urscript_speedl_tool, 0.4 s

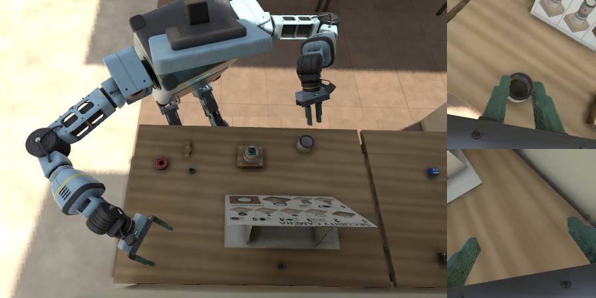R -186 931 68, 70 64 -31, -41 1 -91, 110. L 364 860 508, 23 73 -64, -94 0 -34, 28. Base. Camera 1016, 2 91 41, 100 -2 0

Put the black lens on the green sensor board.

speedl(in_tool([0.000, 0.000, 0.000, 0.00, 0.00, 0.00]), a=5) # right
rq_move(0) # right
speedl(in_tool([0.000, 0.000, 0.000, 0.00, 0.00, 0.00]), a=5) # left
rq_move(190) # left
set_base([0.110, 0.031, 0.451])
